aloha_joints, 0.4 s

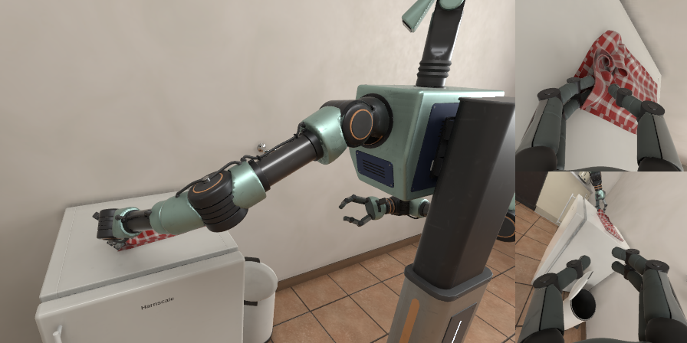R joints -38 5 117 90 -68 -54, 276 -32 924, 32 94 -12, 70 -15 70, 30, tips 0 -24 145, 12 23 147, -12 23 146. L joints -7 64 50 133 -41 57, 478 709 899, 80 -8 -60, 38 -70 60, 20, tips 0 19 145, 12 -18 146, -12 -18 147. Torso joints 761. Camera -395 687 1419, 83 -43 -35, -44 -90 4
[-0.126, 1.115, 0.877, 2.318, -0.714, 0.997, 0.16, 0.000, 0.019, 0.145, 0.012, -0.018, 0.146, -0.012, -0.018, 0.147, -0.666, 0.080, 2.050, 1.579, -1.192, -0.937, 0.24, 0.000, -0.024, 0.145, 0.012, 0.023, 0.147, -0.012, 0.023, 0.146, 0.761]

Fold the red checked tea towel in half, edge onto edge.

[-0.150, 1.128, 0.862, 2.378, -0.736, 0.969, 0.16, 0.000, 0.019, 0.146, 0.012, -0.018, 0.146, -0.012, -0.018, 0.146, -0.665, 0.080, 2.050, 1.579, -1.191, -0.937, 0.24, 0.000, -0.024, 0.146, 0.012, 0.024, 0.146, -0.012, 0.023, 0.146, 0.761]
